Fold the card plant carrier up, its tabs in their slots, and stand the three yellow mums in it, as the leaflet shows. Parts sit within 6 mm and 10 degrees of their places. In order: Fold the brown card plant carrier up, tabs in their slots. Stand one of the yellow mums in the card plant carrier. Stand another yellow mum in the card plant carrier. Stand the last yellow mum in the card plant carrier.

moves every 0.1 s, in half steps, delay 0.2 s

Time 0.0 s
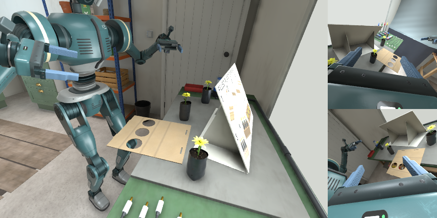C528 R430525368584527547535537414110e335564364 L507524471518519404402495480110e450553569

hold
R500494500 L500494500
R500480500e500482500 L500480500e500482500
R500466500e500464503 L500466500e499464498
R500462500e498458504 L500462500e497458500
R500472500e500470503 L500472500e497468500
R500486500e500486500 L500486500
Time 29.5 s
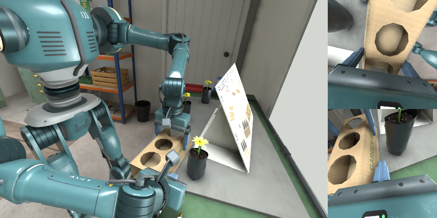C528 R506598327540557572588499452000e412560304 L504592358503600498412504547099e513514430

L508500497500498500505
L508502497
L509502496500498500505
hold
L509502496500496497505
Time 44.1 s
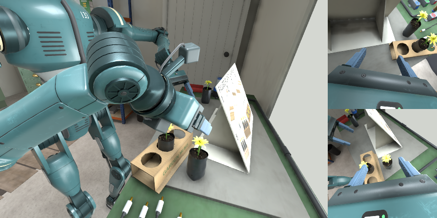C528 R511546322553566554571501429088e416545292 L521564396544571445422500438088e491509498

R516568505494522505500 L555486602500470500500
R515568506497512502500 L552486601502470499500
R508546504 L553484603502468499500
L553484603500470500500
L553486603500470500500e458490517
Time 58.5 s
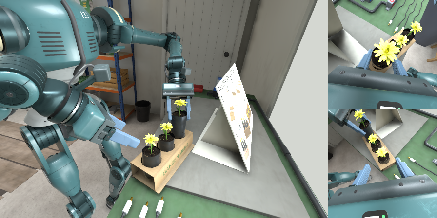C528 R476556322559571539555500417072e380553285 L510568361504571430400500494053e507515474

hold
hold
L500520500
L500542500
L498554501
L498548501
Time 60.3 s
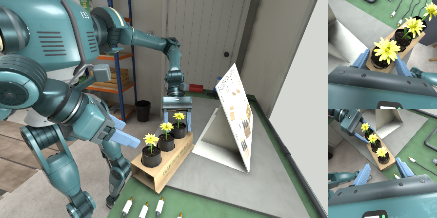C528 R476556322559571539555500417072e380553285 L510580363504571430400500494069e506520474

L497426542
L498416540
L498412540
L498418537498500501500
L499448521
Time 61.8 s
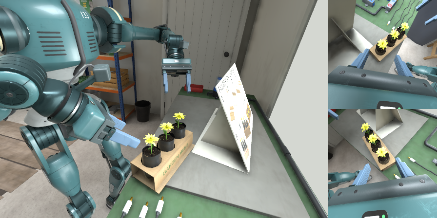C528 R476556322559571539555500417072e380553285 L509550380504571429400500494072e495507493

hold
hold
hold
hold
hold
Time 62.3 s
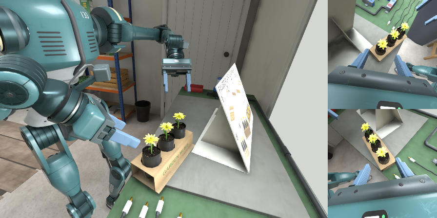C528 R476556322559571539555500417072e380553285 L509550380504571429400500494072e495507493

done
